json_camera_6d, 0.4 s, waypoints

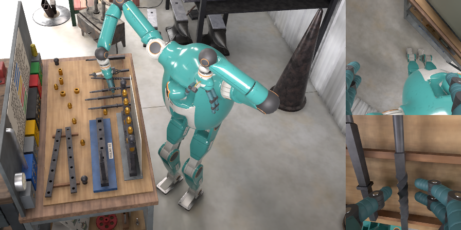R -348 -155 2234, 14 74 66, -28 -61 74, 34, tips 0 -26 145, 12 25 146, -12 25 146. L 120 -62 1661, -6 68 74, -78 -49 39, 126, tips 0 75 145, 12 -74 147, -12 -74 147. Base. Camera 2446, 6 -68 -73
{"right": {"position": [-0.348, -0.155, 2.234], "rotation": [-0.951, 0.286, -0.117, -0.275, -0.613, 0.741], "gripper": 0.034, "thumb": [0.000, -0.026, 0.145], "index": [0.012, 0.025, 0.146], "middle": [-0.012, 0.025, 0.146]}, "left": {"position": [0.120, -0.062, 1.661], "rotation": [-0.629, 0.548, -0.551, -0.775, -0.494, 0.394], "gripper": 0.126, "thumb": [0.000, 0.075, 0.145], "index": [0.012, -0.074, 0.147], "middle": [-0.012, -0.074, 0.147]}, "base": [0.000, 0.000, 0.000]}

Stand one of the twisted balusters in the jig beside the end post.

{"right": {"position": [-0.349, -0.154, 2.233], "rotation": [-0.951, 0.286, -0.117, -0.276, -0.613, 0.740], "gripper": 0.014, "thumb": [0.000, -0.016, 0.144], "index": [0.012, 0.017, 0.145], "middle": [-0.012, 0.017, 0.145]}, "left": {"position": [0.120, -0.062, 1.661], "rotation": [-0.629, 0.548, -0.552, -0.775, -0.494, 0.394], "gripper": 0.126, "thumb": [0.000, 0.075, 0.145], "index": [0.012, -0.074, 0.147], "middle": [-0.012, -0.074, 0.147]}, "base": [0.000, 0.000, 0.000]}
